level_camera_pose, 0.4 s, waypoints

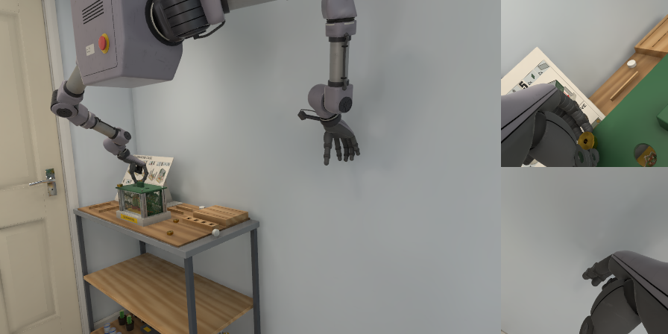R 274 135 1036, 0 100 0, 66 0 75, 96, tips 15 -12 123, 26 105 124, 5 106 125, -16 106 122, -40 102 103. L -578 275 1586, -1 100 0, -79 -1 -62, 19, tips 15 -30 124, 22 -65 125, 5 -64 125, -12 -43 56, -28 -40 51. Base. Camera 453, -1 14 99, 100 4 0
R569534509500600500566500575096t500500500i500500500m500500500r500500500l500500500 L356569647499600500421499438019t500500500i500500500m500500500r500500500l500500500 B500500500

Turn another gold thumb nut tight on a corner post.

L355569647499600500400499497005t500498500i500501500m500501500
